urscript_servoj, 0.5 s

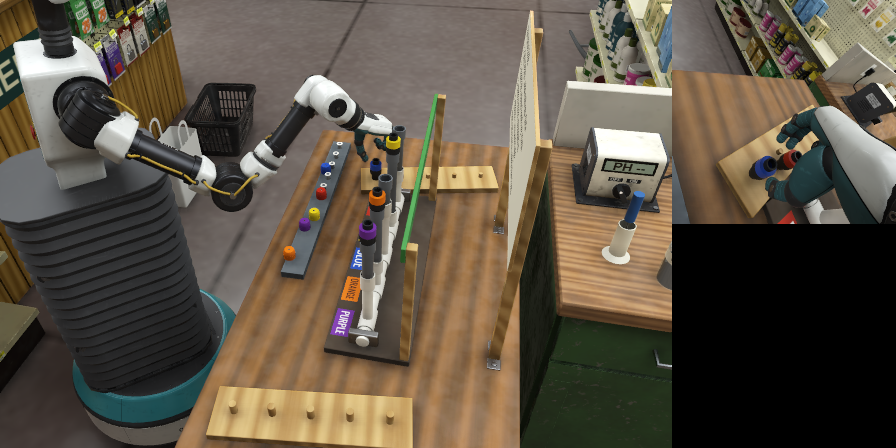R joints 51 17 90 16 -91 0, 644 -338 96, 11 0 -99, 99 -1 11, 46, tips 15 16 124, 24 77 126, 6 77 125, -10 41 66, -21 39 60. Torso joints 267. Base. Camera 31 -1376 906, 33 68 -65, 89 -46 -3
servoj([0.8829, 0.2958, 1.5640, 0.2877, -1.5917, 0.0032])
rq_move(133)
set_thumb([0.015, 0.016, 0.124])
set_index([0.024, 0.077, 0.126])
set_middle([0.006, 0.077, 0.125])
set_ring([-0.010, 0.041, 0.066])
set_little([-0.021, 0.039, 0.060])
set_torso([0.267])
set_base([0.000, 0.000, 0.0000])

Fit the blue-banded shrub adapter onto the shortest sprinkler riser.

servoj([0.8442, 0.2953, 1.5546, 0.2903, -1.5444, 0.0001])
rq_move(161)
set_thumb([0.015, 0.021, 0.125])
set_index([0.024, 0.072, 0.125])
set_middle([0.007, 0.072, 0.125])
set_ring([-0.010, 0.040, 0.065])
